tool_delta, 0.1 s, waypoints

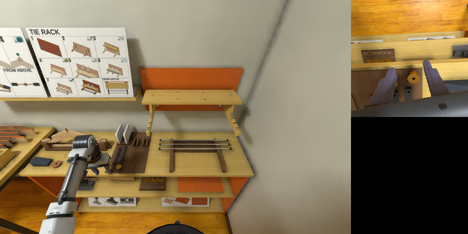R -371 660 368, 0 100 0, -99 0 -17, 45. Base. Head 0 39. Camera 731, 0 63 78, 100 0 0

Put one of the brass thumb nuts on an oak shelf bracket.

R500500499499499500500 B560458501 E498500
